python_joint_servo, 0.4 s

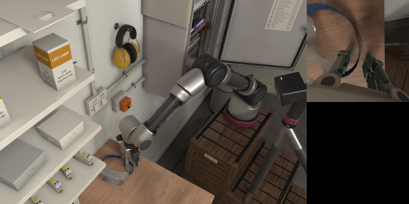R joints -74 48 80 0 51 -86, 516 539 26, 1 1 -100, -34 -94 -1, 40. Camera 2 1089 1106, 44 -59 -68, -78 -62 4
arm.servo_j([-1.284, 0.843, 1.404, -0.006, 0.886, -1.504])
arm.gripper.move(0.040)

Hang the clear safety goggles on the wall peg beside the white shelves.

arm.servo_j([-1.284, 0.845, 1.403, -0.005, 0.884, -1.504])
arm.gripper.move(0.000)
